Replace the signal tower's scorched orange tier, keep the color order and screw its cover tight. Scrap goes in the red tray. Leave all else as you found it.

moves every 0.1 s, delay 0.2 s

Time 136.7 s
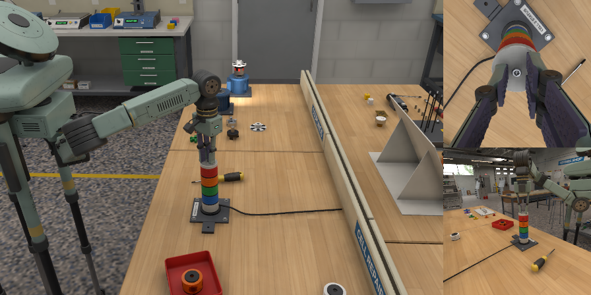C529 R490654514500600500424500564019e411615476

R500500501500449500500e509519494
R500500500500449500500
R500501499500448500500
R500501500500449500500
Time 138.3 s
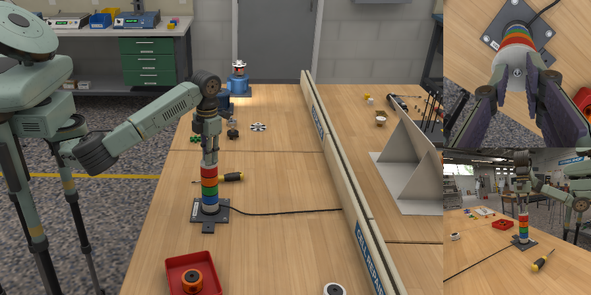C529 R490654514500600500574500433019e417627473

R500500500500448500500
R500500500500449500500e498497500
R501501500500449500500
R500500500500448500500e501502500
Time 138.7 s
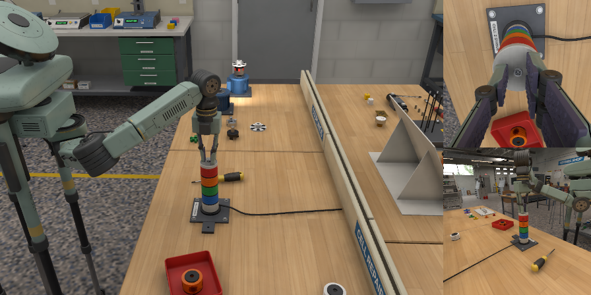C529 R490654514500600500600500505019e417627473

R500500500500448500500e499498500
R500500499500448500500
R499500500500449500500e498497500
R500501500500449500500
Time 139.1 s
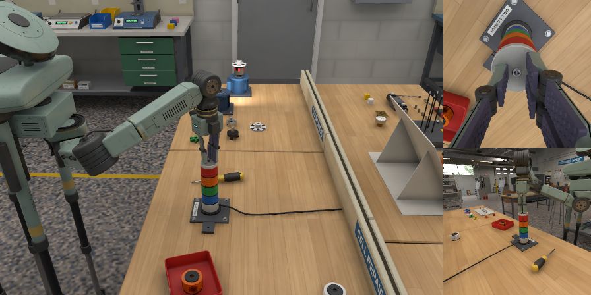C529 R490654514500600500567500575019e417627473

R500499500500449500500e503506500
R501500500500449500500e504506500
R500501500500453500500e499498500
R499501500500471500500
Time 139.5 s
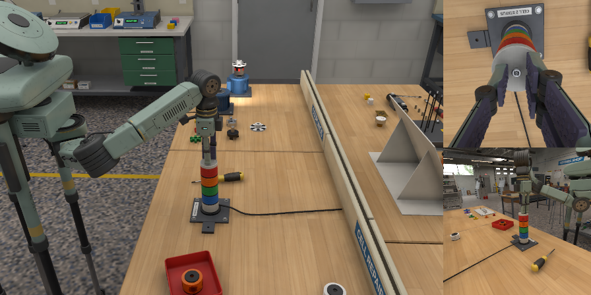C529 R490654514500600500495500600019e418628473

R500501500500489500500
hold
hold
R500501500500500500481
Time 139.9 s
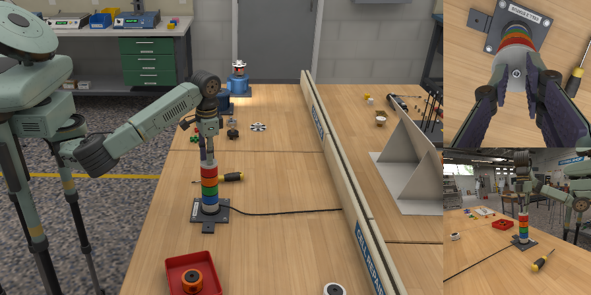C529 R490654514500600500469500595019e417628473

hold
hold
hold
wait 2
R499500501500500500500
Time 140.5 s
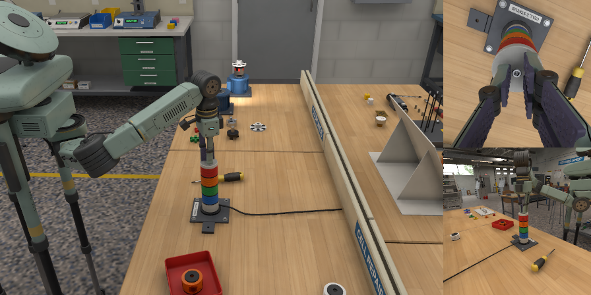C529 R490655514500600500469500595008e417628473

hold
hold
hold
R499500501500504500500
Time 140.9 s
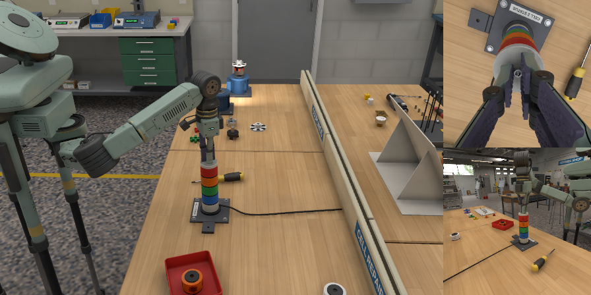C529 R490655514500600500469500595007e417628473

R499500501500523500500
R499500501500544500500
R499500501500554500500e492483503
R500500501501555500500
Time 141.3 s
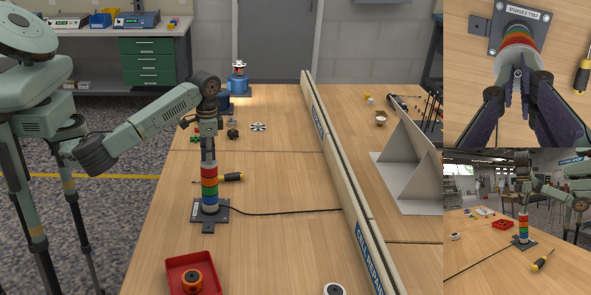C529 R490655514500600500503500600007e416626473

R500500501501556500500
R500500501500556500500
R500500501500556500500e497493503
R500500501500555500500e499497502
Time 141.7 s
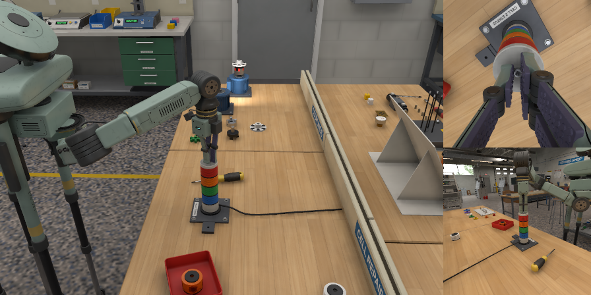C529 R490655514500600500576500565007e412618475

R501500501500555500500e501501500
R501500501500556500500e500500500
R501500500500556500500e500501500
R501500500500556500500e499499500
